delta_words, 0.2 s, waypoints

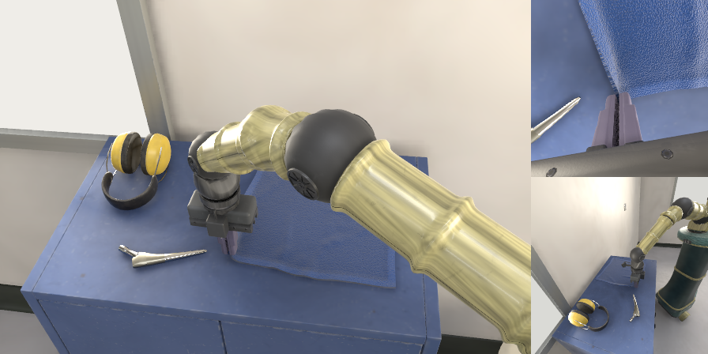R -108 777 638, 2 100 -1, 97 -2 -22, 3. Camera 811, -4 69 73, 100 5 0

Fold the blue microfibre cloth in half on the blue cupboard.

R right 20 up 47 near 6 tipaway 1 ccw 1 tipleft 4 open 1
